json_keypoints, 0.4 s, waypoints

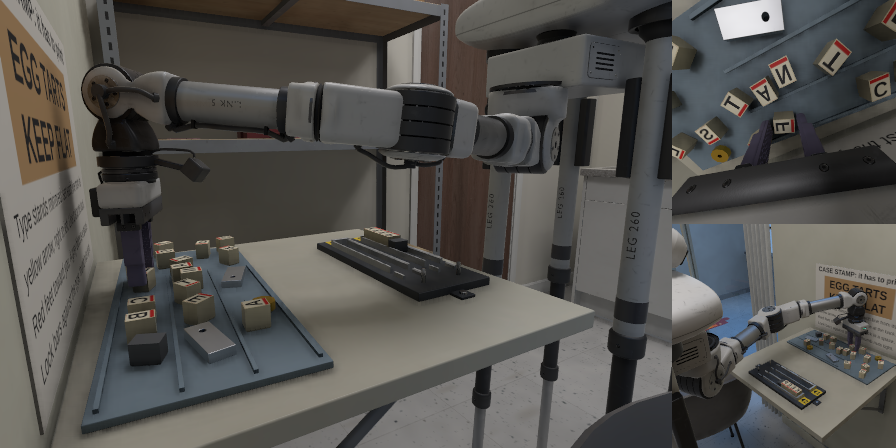R 909 -54 34, 0 0 -100, 26 97 0, 35. Base. Camera 913 515 194, -45 -87 -20, -88 47 -2
{"arm": {"points": [908.1, -53.6, 153.5, 901.3, -80.8, 33.6, 915.7, -27.6, 33.4]}, "base": [0.0, 0.0, 0.000]}

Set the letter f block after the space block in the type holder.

{"arm": {"points": [908.1, -53.5, 155.8, 903.5, -72.0, 35.9, 913.6, -36.3, 35.8]}, "base": [0.0, -0.2, 0.000]}
